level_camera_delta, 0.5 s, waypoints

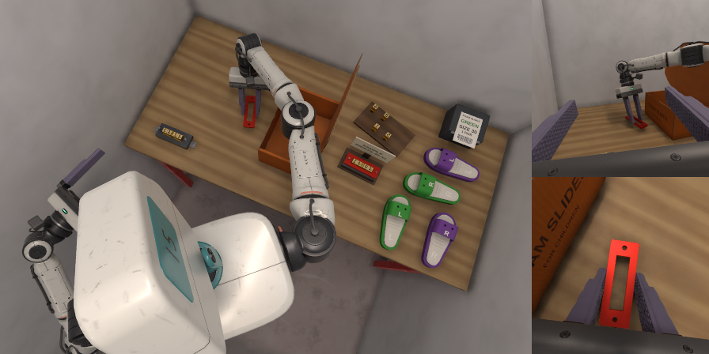R -52 1082 502, -2 93 -38, -100 1 9, 41. L -389 818 216, 64 0 77, 76 -14 -64, 128. Base. Camera 1940, 0 97 23, 100 0 0

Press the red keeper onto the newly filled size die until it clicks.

R397428503525551483490 L500499500500500501500
